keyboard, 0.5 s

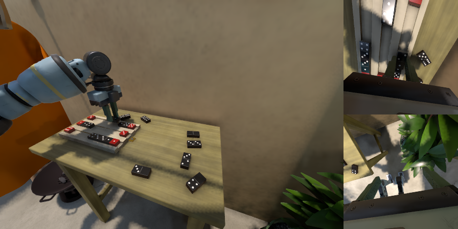R 291 127 66, 0 100 0, 92 0 -38, 110. L -249 249 415, -1 100 0, 32 0 95, 23. Base. Camera 301, 0 50 87, 100 0 0

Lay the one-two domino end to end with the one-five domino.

L> f11 s1 x6
